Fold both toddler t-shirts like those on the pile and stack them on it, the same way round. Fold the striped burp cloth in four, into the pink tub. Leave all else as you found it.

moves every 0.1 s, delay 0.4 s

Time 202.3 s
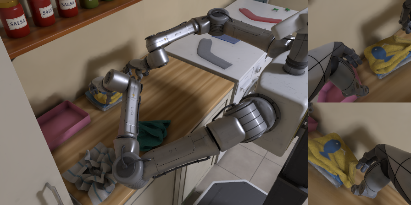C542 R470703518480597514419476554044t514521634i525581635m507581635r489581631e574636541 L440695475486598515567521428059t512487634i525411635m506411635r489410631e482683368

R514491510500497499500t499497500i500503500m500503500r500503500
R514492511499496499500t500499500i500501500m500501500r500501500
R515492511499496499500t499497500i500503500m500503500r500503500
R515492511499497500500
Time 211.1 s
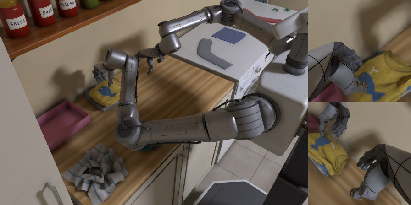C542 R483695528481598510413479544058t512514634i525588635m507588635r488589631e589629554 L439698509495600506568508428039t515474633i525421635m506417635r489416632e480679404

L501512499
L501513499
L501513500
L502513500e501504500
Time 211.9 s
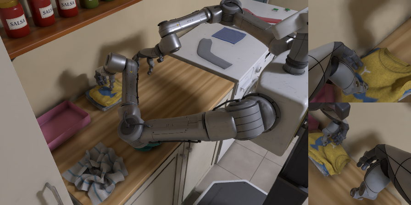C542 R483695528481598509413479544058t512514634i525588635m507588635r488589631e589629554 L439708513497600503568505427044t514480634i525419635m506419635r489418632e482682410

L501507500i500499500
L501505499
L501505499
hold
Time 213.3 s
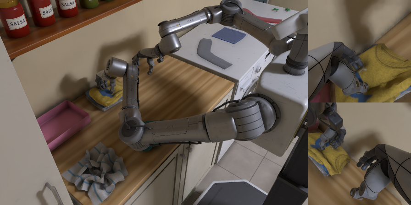C542 R483695528481598509413479544058t512514634i525588635m507588635r488589631e589630554 L439713512496600504569505427045t514479634i525419636m507419635r489418632e483684409

L502482496501500501500t500501500
L503484492t500501500m500499500r500498500
L505485485502500501500t500502500i500498500m500498500r500498500
L507484478502500502500m500498500r500498500
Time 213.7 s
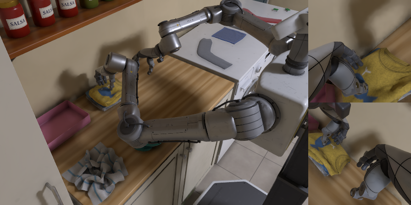C542 R483695528481598509413479544058t512514634i525588635m507588635r488589631e589630554 L439706512496600504569505427046t514480634i525418636m506418636r489418632e481681409

L508484472t500503500i500498500m500497500r500497500
L509484467501500501500r500498500
L510484463502500501500t499503500i500497500m500497500r500497500
L511484459502500501500t500501500i500498500m500499500r500499500e497497461
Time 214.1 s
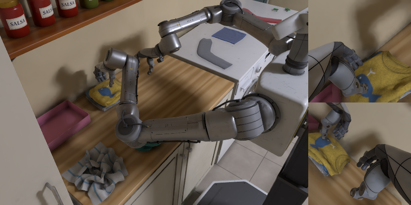C542 R483695528481598509413479544058t512514634i525588635m507588635r488589631e589630554 L440699509495600506568507427048t513481634i525417635m507417635r489416632e480679406

L512484456501500501500t500503500i500497500m500497500r500497500
L512485457501500501500
L508490473
L503496490
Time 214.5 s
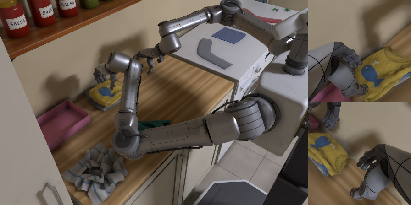C542 R483695528481598509413479544058t512514634i525588635m507588635r488589631e589630554 L443693496492599508568512428054t513484634i525414635m507414635r489414631e479680392

L501499500
hold
B499500500
B490501503
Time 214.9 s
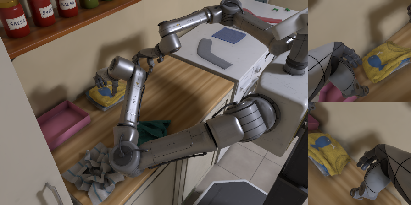C542 R483694527481598510413479544058t512514634i525588635m507588635r488589631e589630554 L447687480490599511568515428059t512487634i525412635m507411635r489411631e479679376

B475502508
B461503512
R505494495501500500500 B453503514
B453503514
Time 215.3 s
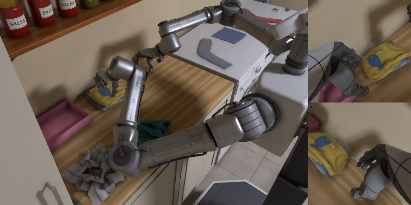C542 R483695528481598509413479544058t512514634i525588635m507588635r488589631e590630554 L447687480491599510568514428059t512487634i525412635m507411635r489411631e479678376

B462503511
B478502506
hold
hold
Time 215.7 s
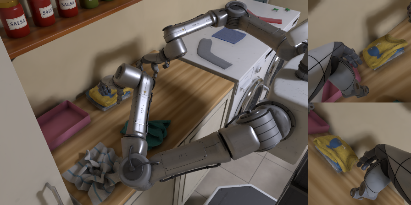C542 R490694512481598509411479541058t512514634i525588635m507589635r488589631e596629542 L456687463490599510570514430059t512487634i525412635m507411635r489411631e490678360

hold
hold
hold
hold
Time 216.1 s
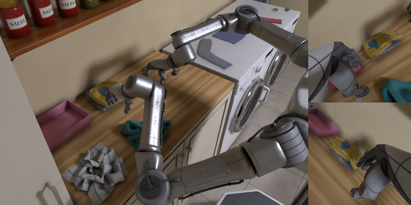C542 R496694502481598509411479540058t512514634i525588635m507589635r488589631e600630533 L463687451490599510572514432059t512487634i525412635m507411635r489411631e499678351

hold
hold
hold
hold
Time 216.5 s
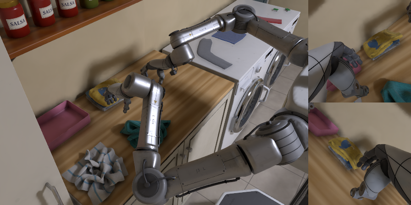C542 R495694502481598509411479540058t512514634i525588635m507589635r488589631e600629534 L462687452490599510572514432059t512487634i525412635m507411635r489411631e499678350

R511498495499502498500m500499500r500499500 L506496497499502500500t500499500i500501500m500501500r500501500
R519498491498503496500t500501500i500499500 L509495495499505499500t500498500m500502500r500502500
R523498490497503495500 L511495494499506499500t500495500i500502500m500501500
R523499490497504495500t500502500i500498500m500498500r500498500 L511495495498506499500t500498500m500501500
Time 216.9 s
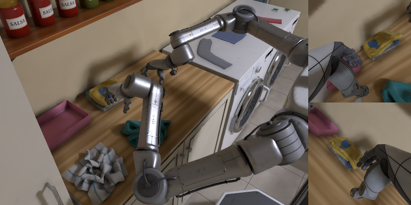C542 R495695503481598509411479540058t512514634i525588635m507589635r488589631e600630534 L462687452490599510572514432059t512487634i525412635m507411635r489411631e499678350

R522499490497504495500t500504500m500499500 L510495495498506499500t500497500i500502500m500501500r500501500
R522499490497504494500t500508499i500496500m500498500r500498500 L510495495499506499500t500500501m500502500r500502500
R522499490497504494500t500501500i500499500m500499500 L510495494499506498500t500497500i500502500m500501500
R522499489497504495500t500504500i500496500m500497500r500498500 L510494494498506498500t500493500i500504500m500502500
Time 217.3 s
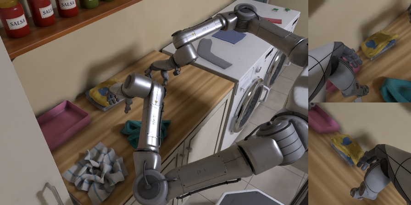C542 R501694499486599507411484543057t513514634i525588635m507588635r488588631e601628534 L465686451492599509568512428056t513485634i525413635m507412635r489412631e499677348

R522499490497503495500t500498500i500500501m500499500r500499500 L510494495498506499500t500499500i500501500m500501500r500501500
R522499490497503495500t500499500i500499500m500499500r500498500 L510495495498506499500i500501500m500502500r500501500
R522499490497504494500r500499500 L510495495499506499500r500501500
R520499491497504495500m500499500 L510495495499505499500
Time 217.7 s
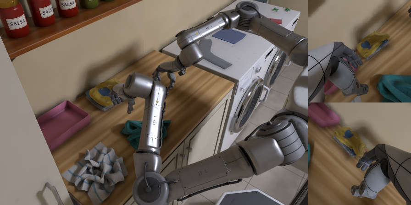C542 R511694495494600503413493549049t513519634i525585635m507586635r489586631e603626535 L469684448494600508561510422052t513483634i525415635m507414635r489414632e499675345

R513499494498502497500 L507497496499503499500
R506499498 L503498499
hold
hold
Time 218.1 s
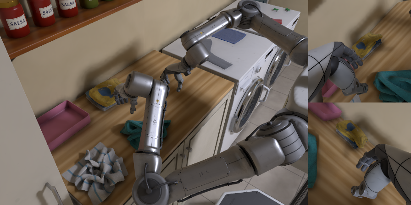C542 R520694490501600499416502554049t513518634i525583635m507584635r489584632e604624536 L472682446496600506554507416049t513481634i525417635m507416635r489415632e499673343

R509496507501499501500 L517505508500505500500t500499500r500501500
R517493513502498503500 L533511516500510500500i500501500m500502500r500502500
R521491517502498504500 L539514520500511500500t500496500m500501500
R521491517502499503500 L538514519500511500500t501492499i500504500m500502500r500502500
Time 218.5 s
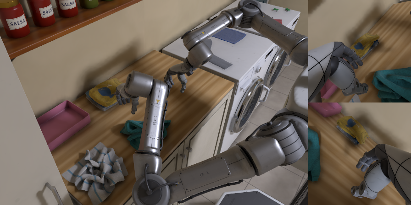C542 R523694489504600497417505556049t513518634i525583635m507584635r489584632e604624536 L474682445497600505552505415049t513482634i525417635m507416635r489415632e499672342

R520491517502499503500 L534515517500512500500t500499500i500500501m500501500
R519492516502498503500 L531516516500512500500t500496499i500503500m500503500r500502500
R519492516502498503500 L529516515500512500500t500503500i500501500m500502500
R520491517502498503500 L528515514500512500500t500501500i500502500r500502500
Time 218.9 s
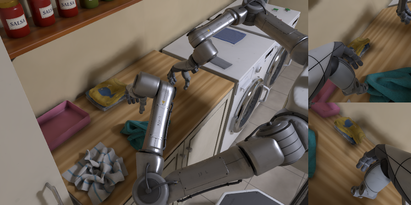C542 R528692493500600499416501554049t513518634i525583635m507584635r489584632e611622540 L484686451498600505542506409047t513480634i525417635m507417635r489417632e499675345

R520491517502498503500 L525515512500511500500m500501500
R520492516502499503500 L523516511500511500500i500501500m500501500r500502500
R519492516502499503500 L519516509500512499500t500497500i500503500m500501500
R519492516502498503500 L516516508500512499500t500499500i500502500m500501500
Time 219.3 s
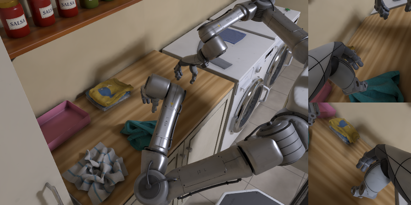C542 R536689501496600502415495552049t513518634i525583635m507583635r489584632e623620545 L498693458498600505525505403040t514476634i525420635m507420635r489419632e500681350

R520492516501498503500 L512516506501511500500t500498500i500502500r500501500
R520492516501498503500 L510516505501511500500t500500501i500499500m500501500
R519492515502498503500 L507517503500507500500
R519491515502498503500 L505519502500503500500i500499500
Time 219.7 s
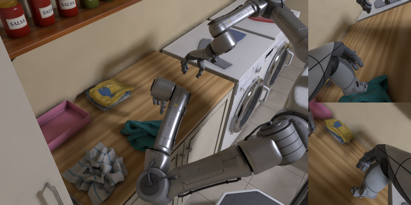C542 R544685508490599505414489549049t513518634i525583635m507583635r489584632e635618549 L507701463499600505508505400040t514477634i525421636m507421635r489421632e501685354

R519491516502499503500 L504520501500501500500
R518492515502499503500 L503520501500501500500t500500499
R511495509501499502500 L503520500500501500500
L503519500
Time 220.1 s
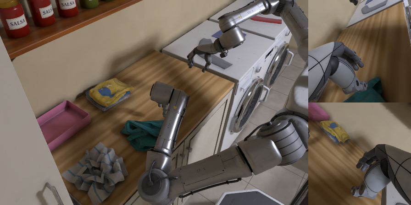C542 R552682516485599507413484546049t513518634i525583635m507583635r489584632e650617552 L511708466500600505493505400038t514476635i525422636m506422635r489422632e503688355

L501516500500501500500
R500500499 L500514500
L501511500
L502509499
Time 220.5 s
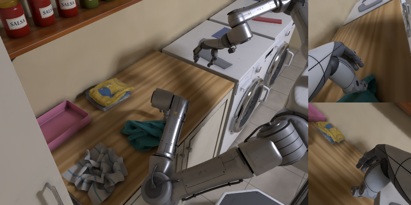C542 R558679522481598509413479544049t513518634i525583635m507583635r489584632e662616552 L513717466500600505491505400038t514476634i525422636m506422635r489422632e505693355

L502508499
L501506499
L500503499
hold
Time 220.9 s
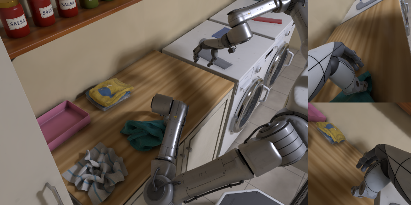C542 R558680522481598509413479544049t513518634i525583635m507583635r489584632e662616552 L513724467501600505490505401038t514476634i525422636m506422635r489422632e507696354

Lt500500501
hold
hold
hold
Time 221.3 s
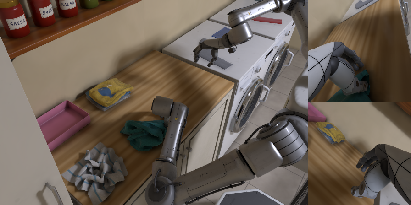C542 R558679522481598509413479544049t513518634i525583635m507583635r489584632e662616552 L513726467500600505490505401038t514476634i525422636m506422635r489422632e508697354

R500499498
Lt500501500
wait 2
R500499499 Lt500499500i500502500r500503500
L499502498t500493499i500505499m500502500r500506500
L499502497t500499500i500502500m500501500r500502500
